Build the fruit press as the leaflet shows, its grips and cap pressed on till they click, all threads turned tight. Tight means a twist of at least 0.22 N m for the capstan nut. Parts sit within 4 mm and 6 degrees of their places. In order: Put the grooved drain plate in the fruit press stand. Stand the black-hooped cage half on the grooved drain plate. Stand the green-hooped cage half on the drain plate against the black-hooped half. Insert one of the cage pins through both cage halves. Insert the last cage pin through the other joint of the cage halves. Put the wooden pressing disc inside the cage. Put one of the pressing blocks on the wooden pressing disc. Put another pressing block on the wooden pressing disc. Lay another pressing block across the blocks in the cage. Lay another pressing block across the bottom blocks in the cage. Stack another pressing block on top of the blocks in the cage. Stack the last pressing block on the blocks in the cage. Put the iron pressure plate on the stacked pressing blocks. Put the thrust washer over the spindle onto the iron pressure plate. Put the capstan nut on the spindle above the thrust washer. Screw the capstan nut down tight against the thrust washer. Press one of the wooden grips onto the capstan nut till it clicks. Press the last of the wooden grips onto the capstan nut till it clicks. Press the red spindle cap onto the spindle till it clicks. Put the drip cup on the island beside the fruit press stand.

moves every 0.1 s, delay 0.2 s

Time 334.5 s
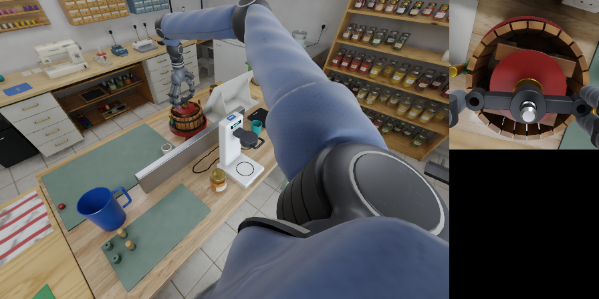C546 R443645486501600499432499427120t500428677i515570678m485570678e519536412 E453546

R501501496500537500500
R501500497500518499500
R500500497
hold
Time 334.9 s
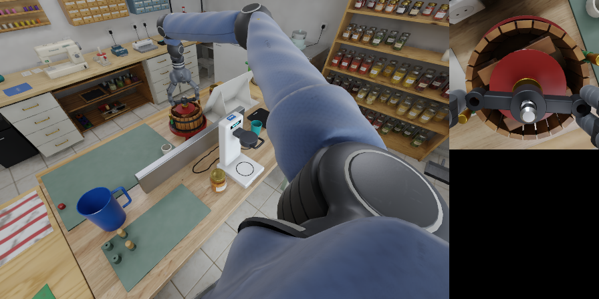C546 R443645486500600498404500472120t500428677i515570678m485570678e521540412 E453546

hold
R501501497t500521502i500484502m500484502
Rt500506502i500497502m500497502
Rt500492501i500510501m500510501
Rt500490500i500513500m500514500
Rt500486498i500514498m500514498
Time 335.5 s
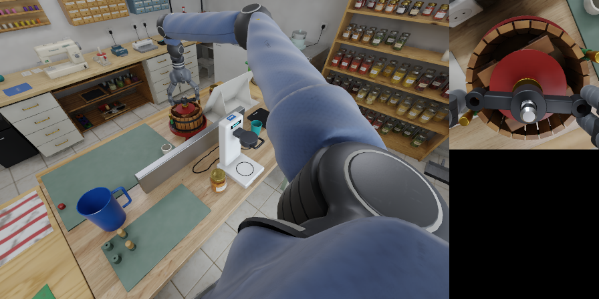C546 R444645486500600498404500472125t500426678i515573679m485573679e521540412 E453546

Rt500491499i500507499m500507499
Rt500496499i500502499m500502499
Ri500499500m500499500
Rt500501500
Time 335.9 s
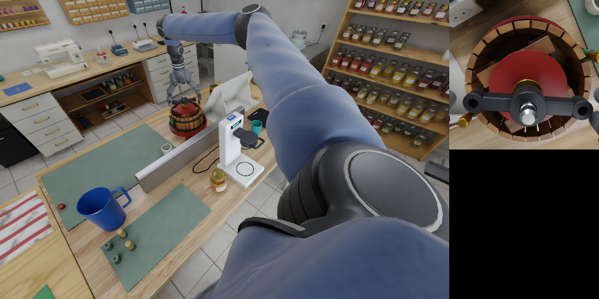C546 R444645485501600498404500472151t500413677i515586678m485586678e521540412 E453546

hold
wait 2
R499498493501500501500e498498500
R497499485502500501500e505493500
R493498474e507487499
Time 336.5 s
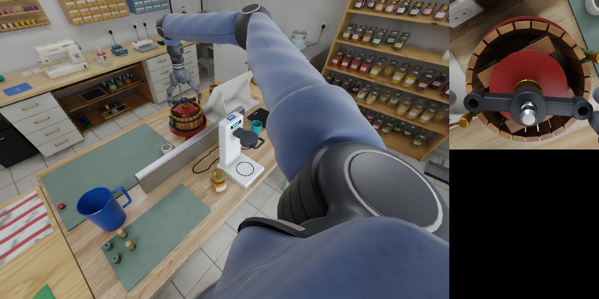C546 R444645485501600498404500472148t500414677i515585678m485585678e522539412 E453546

R487498466e503486498
R477498464e493493498
R467499468e479501498
R458499478e465503496
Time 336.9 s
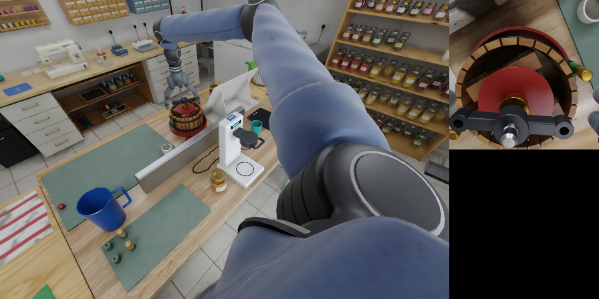C546 R439646474500600500404500472148t500414677i515585678m485585678e525533412 E453546

R456499490
R457498504
R460497518
R472498530
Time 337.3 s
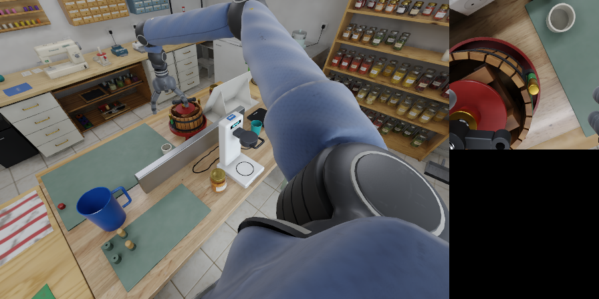C546 R422646468501600500404500472148t500414677i515585678m485585678e508534410 E453546

R489499539e442516484
R510498539e461510488
R527497532e487505496
R540498516e520500507
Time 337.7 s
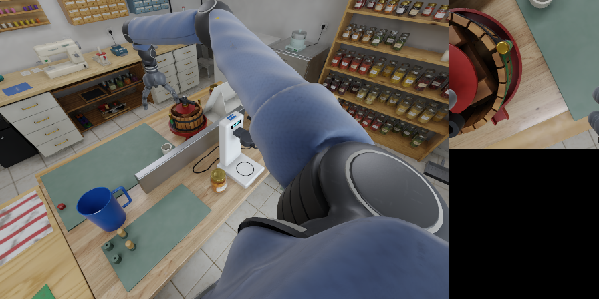C546 R413646482500600499404500472148t500414677i515585678m485585678e488538404 E453546

R544498496t500498499
R538498478
R525499462t500498499
R503499456
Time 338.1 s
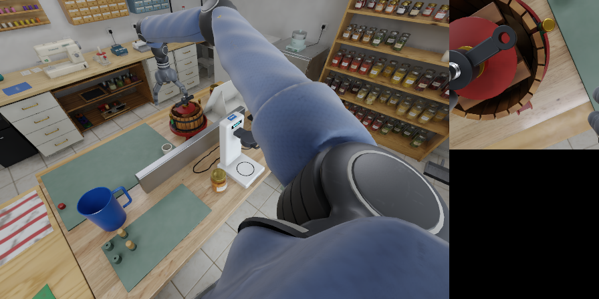C546 R429646486500600500404500472147t500415677i515585678m485585678e508533409 E453546

R482499458
R465500471e475503496
R456500489e454506492
R459499509e444512489
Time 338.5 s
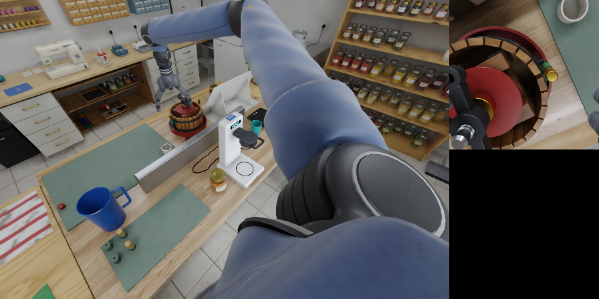C546 R427646471500600501404500472150t500412676i515585678m485585678e512531410 E453546

R470499526t500502501e440516486
R488499536
R507497540t500502501
R526498532
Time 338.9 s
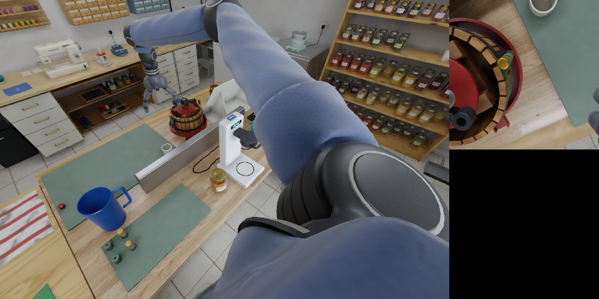C546 R413647477500600499404500472149t500414676i515585678m485585678e491536405 E453546

R539498518
R545499499t500498499
R540499478
R525498463t500497499e548492510
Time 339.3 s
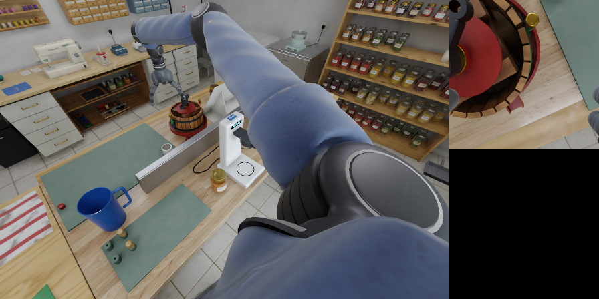C546 R426647488500600500404500472146t500416677i515585678m485585678e500536407 E453546

R504499455e531494504
R482499458e502500500
R465500469e476504496
R457499488t500501500
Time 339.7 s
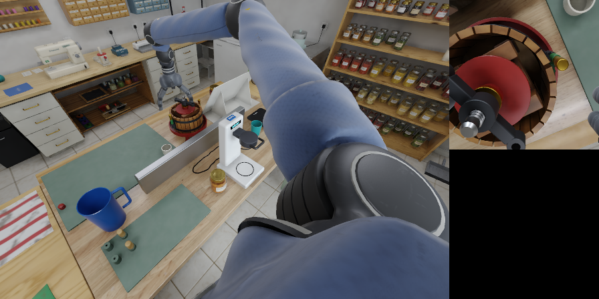C546 R430647474500600501404500472150t500413676i515585678m485585678e515532410 E453546

R459499510t500502501
R471499526t500502501
R488499538t500503501
R508498539
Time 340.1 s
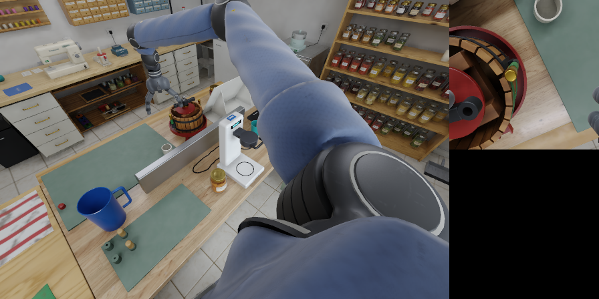C546 R414648473500600499404500472150t500413676i515585678m485585678e496535407 E453546

R527498532
R539498516
R544499497t500497499e544493513
R538498479e553490513
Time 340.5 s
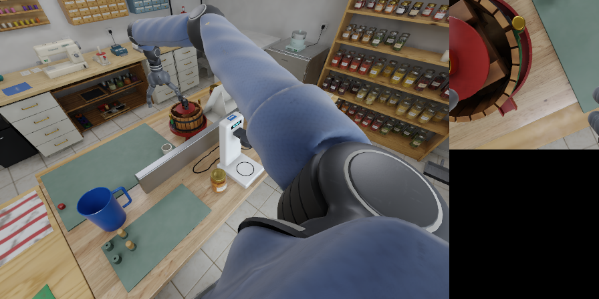C546 R422648488500600499404500472146t500417677i515585678m485585678e494539406 E453546

R523498463t500497499e547492509
R505499456e529497505
R483499457e504499500
R467500469
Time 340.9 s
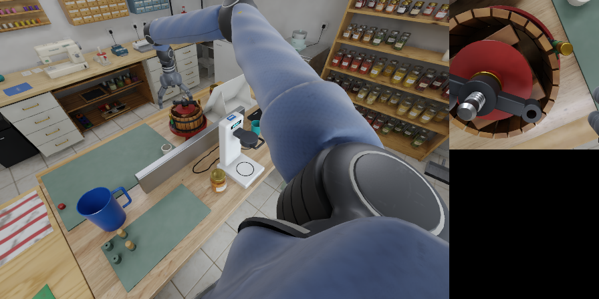C546 R431648479500600501404500472148t500414677i515585678m485585678e515533410 E453546

R457500488
R459499508
R470499526
R487499538t500502500e445516485
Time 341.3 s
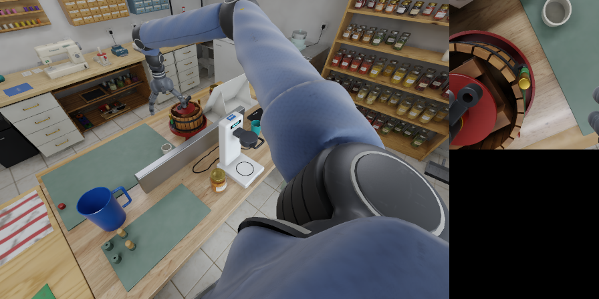C546 R418648470500600500404500472150t500412676i515585678m485585678e502534408 E453546

R507498540e459515488
R525496533e485511496
R540498517t500499500
R546499499
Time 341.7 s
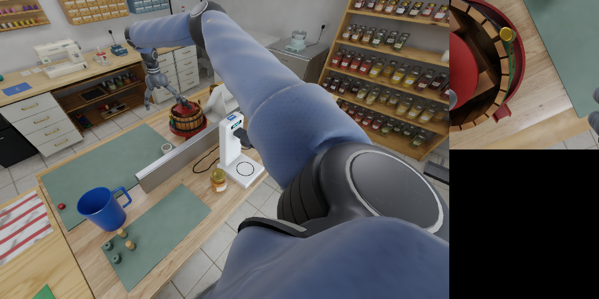C546 R416649485500600499404500472147t500415676i515585678m485585678e489538404 E453546

R540499478t500497500
R524499462
R503499455
R489499459
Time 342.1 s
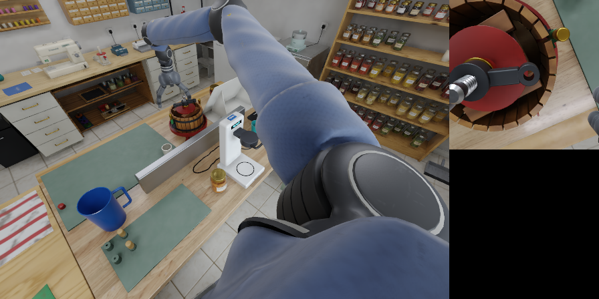C546 R431649483500600500404500472148t500414677i515585678m485585678e512533410 E453546

R490499477t500501500
hold
Rt500501500
R502498499
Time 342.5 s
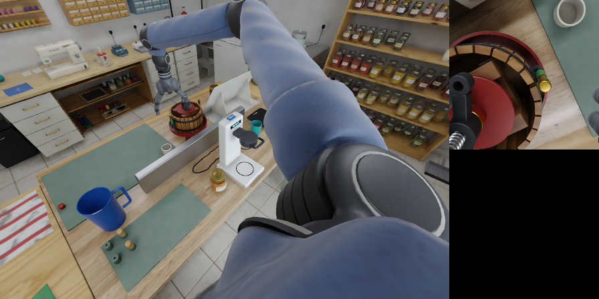C546 R429649471500600501404501472149t500413676i515585678m485585678e516532411 E453546

hold
hold
hold
R499497498
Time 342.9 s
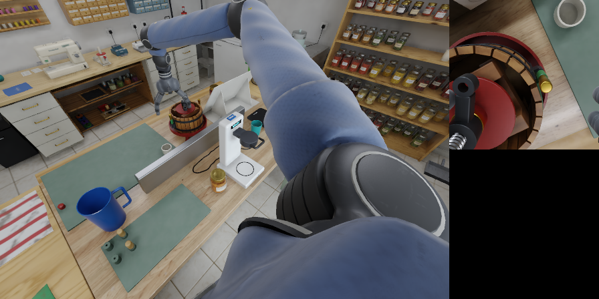C546 R429649471500600500404500472148t500414677i515585678m485585678e516532410 E453546

hold
hold
hold
R495498494e491502499
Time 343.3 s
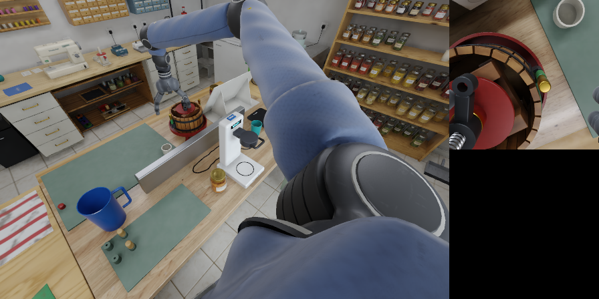C546 R429649471500600500404500472148t500414677i515585678m485585678e516532411 E453546

R490498491e488501498
R485498491e484502497
R485499493
R484498496t500502501
R485498499
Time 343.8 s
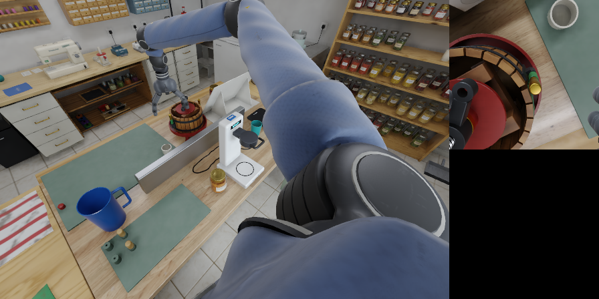C546 R425649468500600500404500472150t500413676i515585678m485585678e511531410 E453546

R484498501t500503501
R485498502
R490498501t500506502
R495498500t500508503
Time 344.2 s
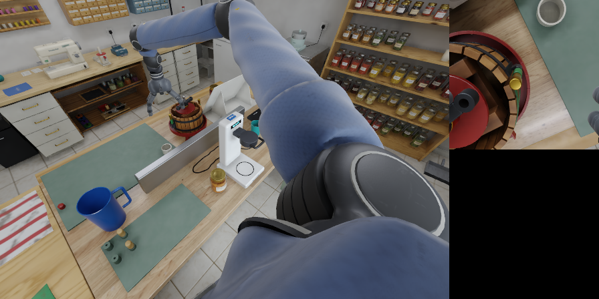C546 R419649469500600500404500473152t500410675i515585678m485585678e505533409 E453546

Rt500510503
Rt500512504
Rt500513504
R495497499t500514504
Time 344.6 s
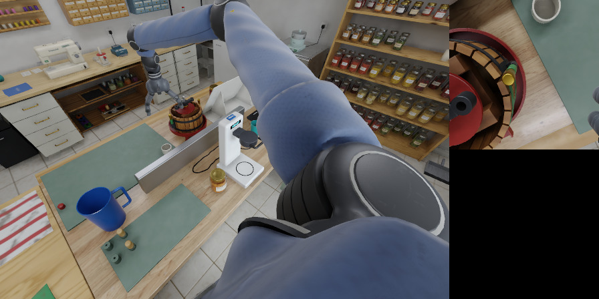C546 R417649470500600500403500474152t500408674i515585678m485585678e504533409 E453546

R494497500t500515505
Rt500516505
Rt500516505
Rt500517505
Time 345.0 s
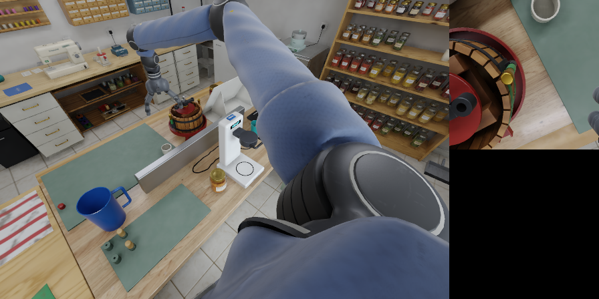C546 R417649470500600500403500475152t500409675i515585678m485585678e502533408 E453546

Rt500517505
R496496499t500514503i500496500m500495500
R500487495t500516501i500488500m500487500
R503476491t500515501i500488500m500488500
